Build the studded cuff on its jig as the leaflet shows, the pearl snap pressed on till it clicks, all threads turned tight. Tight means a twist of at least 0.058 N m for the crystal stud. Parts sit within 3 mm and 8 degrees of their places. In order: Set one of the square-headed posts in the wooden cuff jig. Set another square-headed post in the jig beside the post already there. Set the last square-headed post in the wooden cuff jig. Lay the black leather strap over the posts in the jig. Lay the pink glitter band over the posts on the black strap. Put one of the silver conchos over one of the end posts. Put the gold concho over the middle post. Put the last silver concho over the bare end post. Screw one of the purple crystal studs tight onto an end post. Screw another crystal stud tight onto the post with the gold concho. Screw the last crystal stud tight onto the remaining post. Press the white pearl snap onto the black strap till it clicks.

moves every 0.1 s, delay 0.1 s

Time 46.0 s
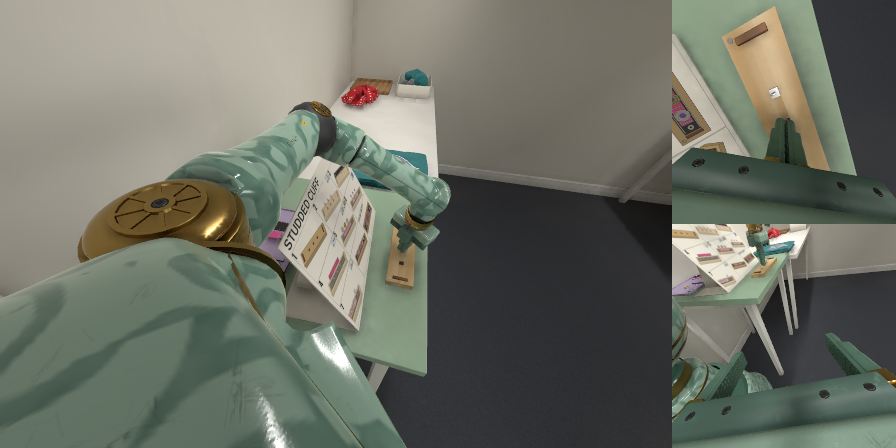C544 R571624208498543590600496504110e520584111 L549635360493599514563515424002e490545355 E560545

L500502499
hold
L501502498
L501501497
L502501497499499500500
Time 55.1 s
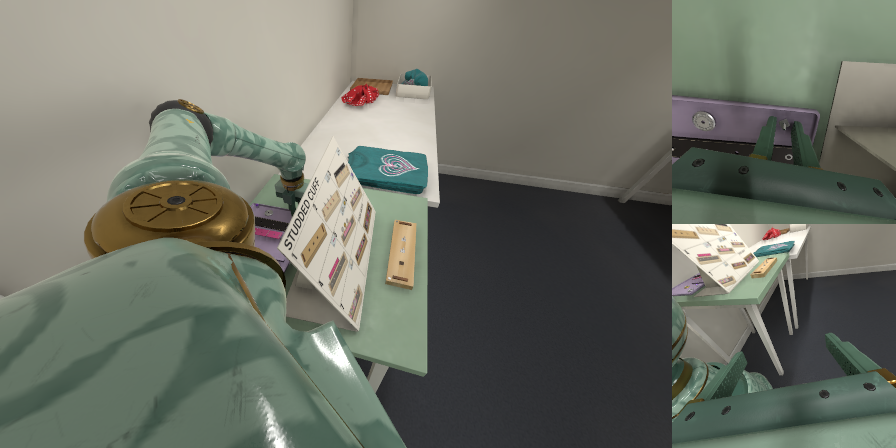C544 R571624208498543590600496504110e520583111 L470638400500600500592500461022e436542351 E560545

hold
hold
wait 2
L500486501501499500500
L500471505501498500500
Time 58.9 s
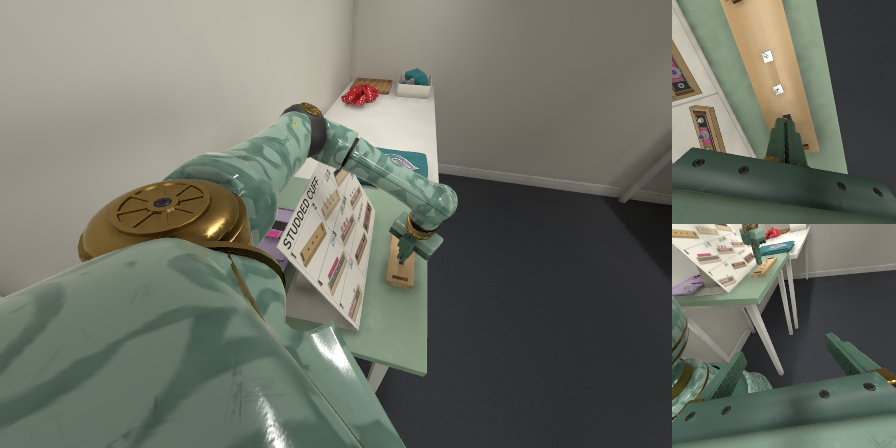C544 R571624207498543590600496504110e519583111 L546631348492599514568515428002e486546356 E560545

hold
hold
hold
hold
L499500501
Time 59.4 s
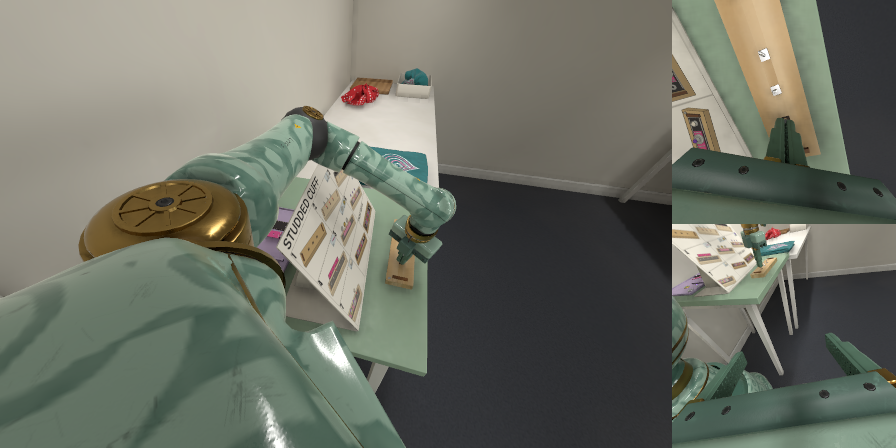C544 R571624207498543590600496504110e519583111 L546633348492599514567515428002e487547356 E560545

hold
hold
hold
L500500500
L500502500
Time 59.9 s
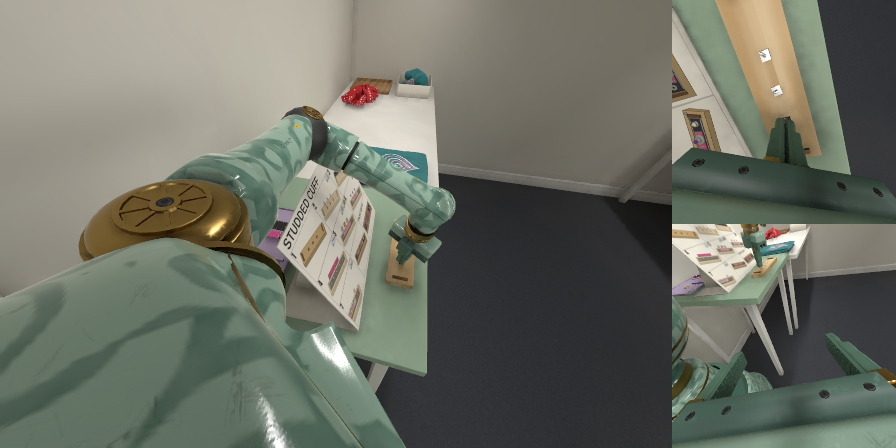C544 R571624208498543590600496504110e519583111 L546633349492599514567516428002e487547356 E560545

L500504500500499499500
L500504500
L500503500
L500502500
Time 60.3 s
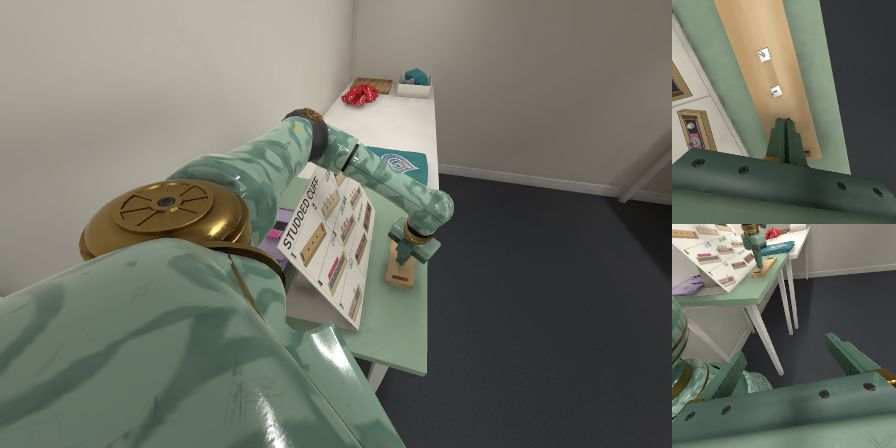C544 R571624207498543590600496504110e519583111 L546634349493599514568515428002e487548356 E560545

L500502500
L501502499
L501502498
L502501497
L502501497499498500500
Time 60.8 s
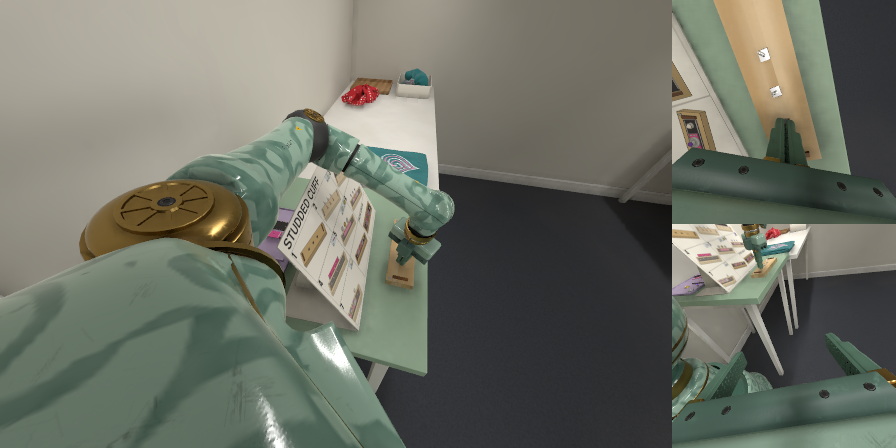C544 R571624208498543590600496504110e520583111 L546634349493599514568515428002e487548356 E560545

L500501498500493499500
hold
L500501498499503500500
L500501498498509501500
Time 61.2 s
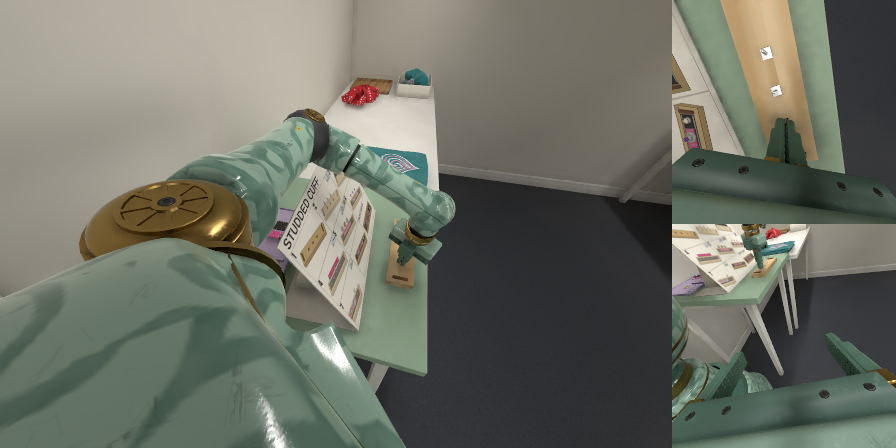C544 R571624207498543590600496504110e519583111 L546634348493599514572515433002e487548356 E560545

L501501499498511502500
L500501499498508500500
L500501499496503498500
L500502499494498496500
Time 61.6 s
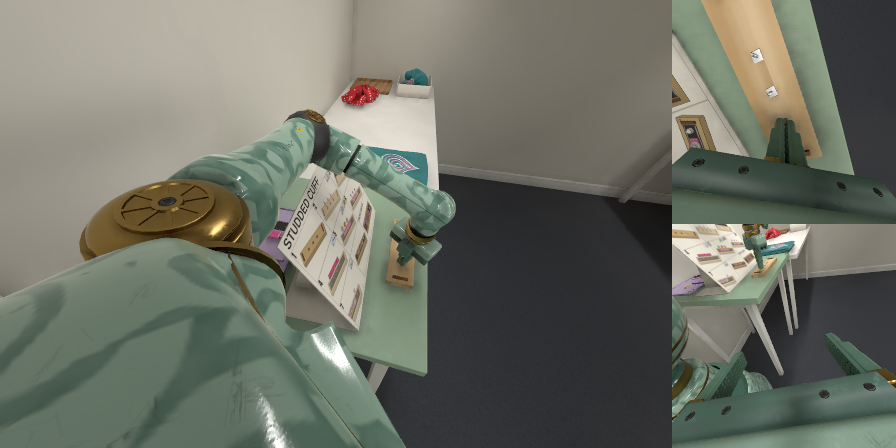C544 R571624208498543590600496504110e519583111 L546634348493599513563515424002e487548356 E560545

L500501499494496496500
L500501499494496496500
L500501499494496497500
L499501499495497497500
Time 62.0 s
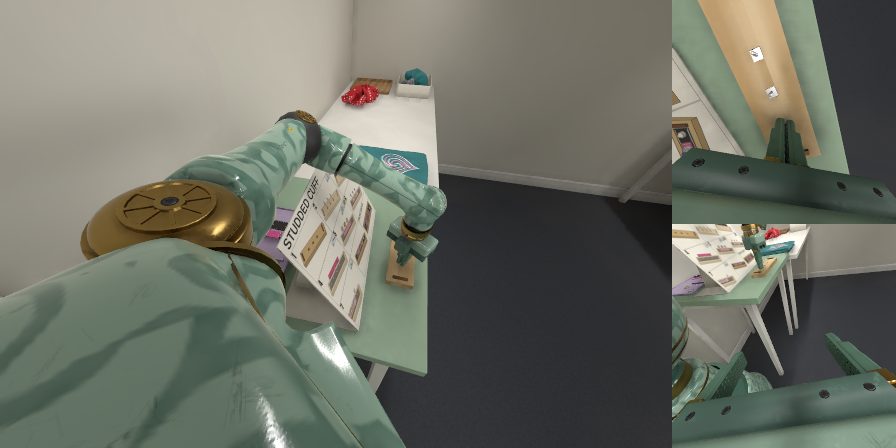C544 R571623207498543590600496504110e519583111 L546635348498600504566505425002e483549356 E560545

L499501500
hold
hold
hold
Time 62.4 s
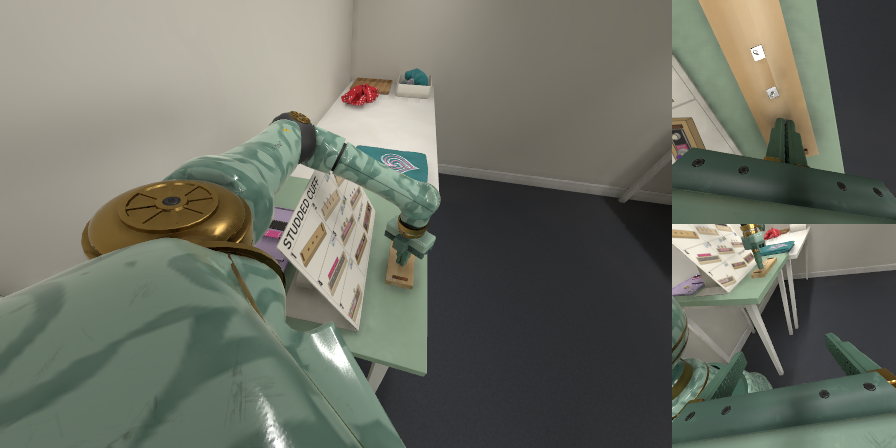C544 R571624208498543590600496504110e519583111 L546635348501600500568499427002e481549357 E560545

hold
L499501500
hold
L499502500
hold
hold
hold
L500500500500500500514
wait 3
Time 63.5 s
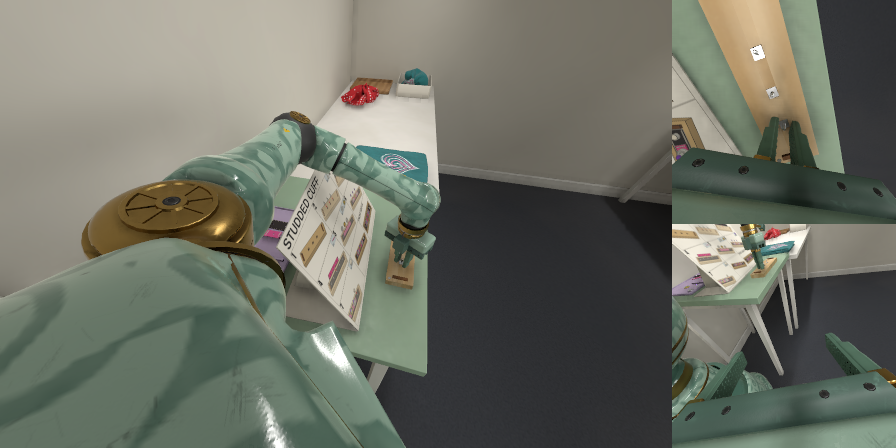C544 R571623207498543590600496504110e519583111 L546635348501600500568499427016e481549357 E560545

L499494500
L499486500
L502477503501501500508
L507471507504503499500
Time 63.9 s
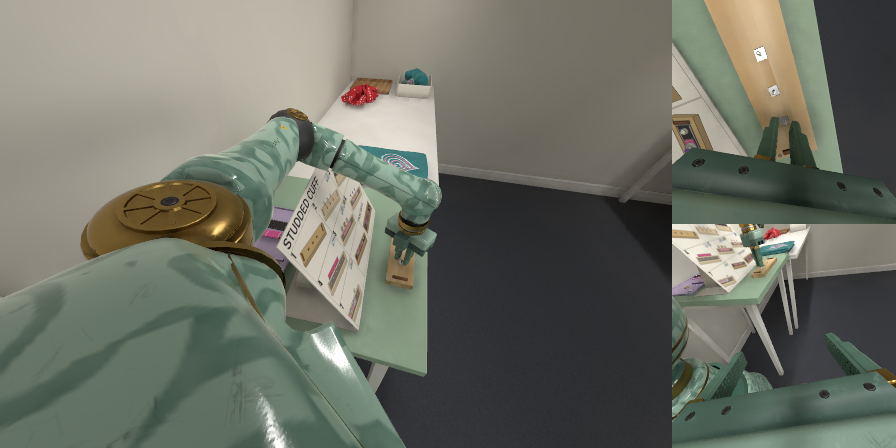C544 R571623207498543590600496504110e519583111 L546631348501600500568500427024e480548357 E560545

L511465516509507498523
L513461528514512497500
L508463534516513497500
L498470531515511497500
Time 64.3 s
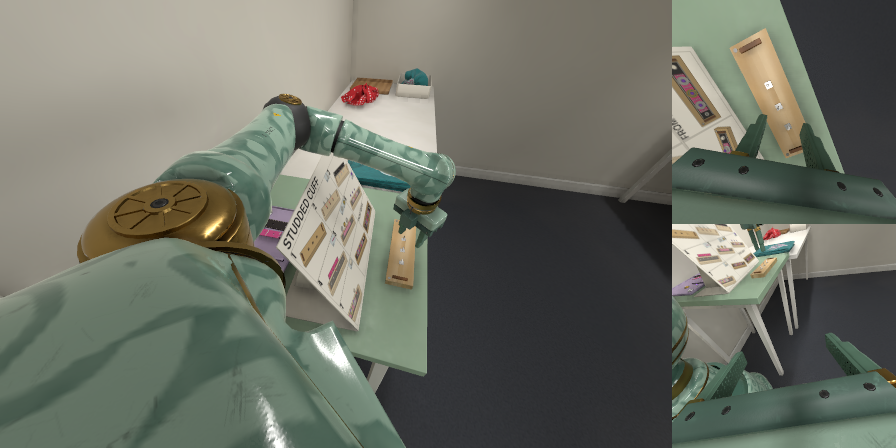C544 R571624208498543590600497504110e519583111 L551616357506599515558509419047e479543358 E560545

L490477524512509498500
L487484518509507499500
L490490511506504499500
L495496504
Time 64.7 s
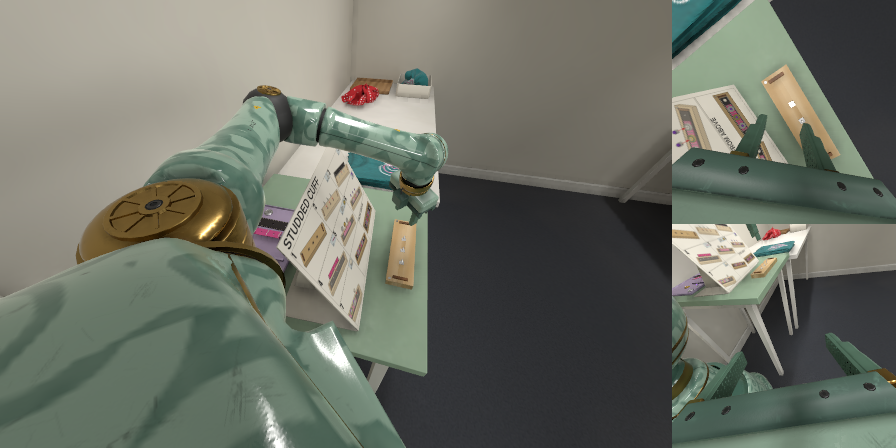C544 R571623207498543590600496504110e520583111 L547607367511595530548521415047e472539358 E560545

hold
L500500500
hold
L500499501
L502496507501499499500
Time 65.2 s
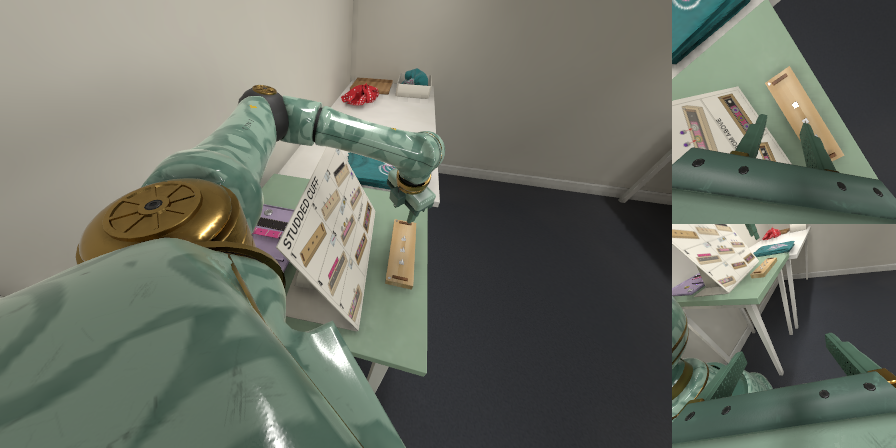C544 R571623207498543590600496504110e519583111 L547606368512594531548522415047e470539358 E560545

L506490517502496497500
L509484529503493495500
L509477541504490493500e500503500
L507471552504487491500e500507500
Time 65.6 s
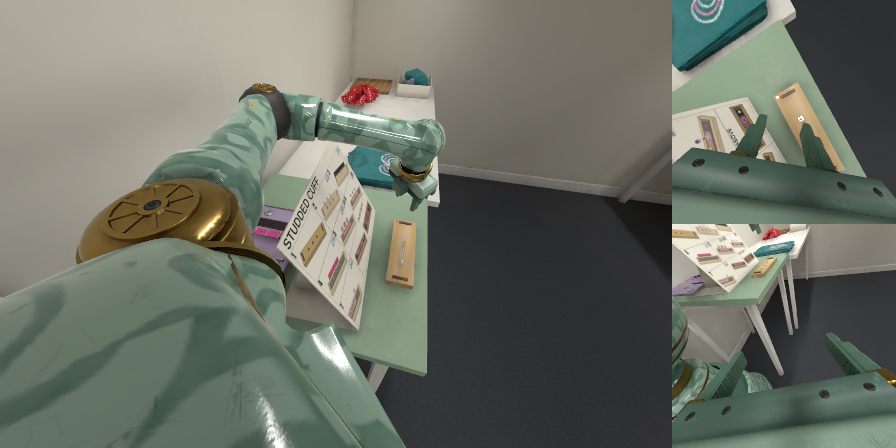C544 R571624207498543590600496504110e519583111 L550601377514593535555521419047e470539358 E560545

L500468562504485490500e499507500
L490465569504482490500e499506500
L478466572503479490500e497508499
L465471572501477489500e495508499
